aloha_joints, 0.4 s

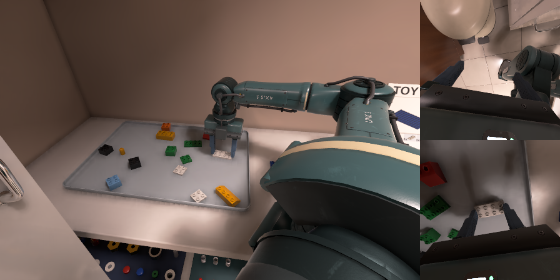R joints 89 87 -94 103 -91 86 82, 375 -478 804, -1 0 -100, -92 -40 1, 56. L joints -46 14 -3 125 1 -80 -160, 133 283 528, 0 13 -99, 13 -98 -13, 110. Torso joints 266. Base. Head -50 36. Camera 86 -67 1210, 52 -62 -58, -77 -64 0
[-0.796, 0.253, -0.046, 2.175, 0.016, -1.389, -2.801, 1.00, 1.553, 1.524, -1.645, 1.790, -1.588, 1.493, 1.427, 0.51, 0.266, 0.000, 0.000, 0.000, -0.872, 0.623]

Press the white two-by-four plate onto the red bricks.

[-0.796, 0.253, -0.046, 2.175, 0.016, -1.389, -2.801, 1.00, 1.599, 1.615, -1.568, 1.865, -1.563, 1.611, 1.158, 0.41, 0.266, 0.000, 0.000, 0.000, -0.870, 0.624]
